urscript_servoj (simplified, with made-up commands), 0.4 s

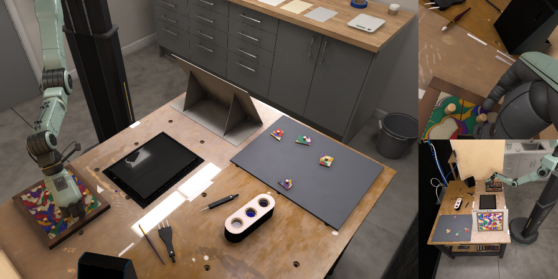R joints -27 40 57 14 -64 -25, 705 391 43, -1 -2 -100, 65 76 -2, 12, tips 19 33 149, 21 76 150, 8 52 87, -13 49 77. Torso joints 705. Base. Camera 1221 1015 1027, -69 -21 -69, -29 96 0
servoj([-0.4749, 0.6951, 0.9971, 0.2462, -1.1153, -0.4279])
rq_move(228)
set_thumb([0.019, 0.033, 0.149])
set_index([0.021, 0.076, 0.150])
set_middle([0.008, 0.052, 0.087])
set_ring([-0.013, 0.049, 0.077])
set_torso([0.705])
set_base([0.000, 0.000, 0.0000])

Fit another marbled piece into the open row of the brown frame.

servoj([-0.5119, 0.7031, 1.1228, 0.2222, -1.2379, -0.3744])
rq_move(217)
set_thumb([0.019, 0.030, 0.149])
set_index([0.020, 0.081, 0.150])
set_middle([0.008, 0.052, 0.089])
set_ring([-0.013, 0.049, 0.080])
set_base([0.000, 0.000, -0.0001])
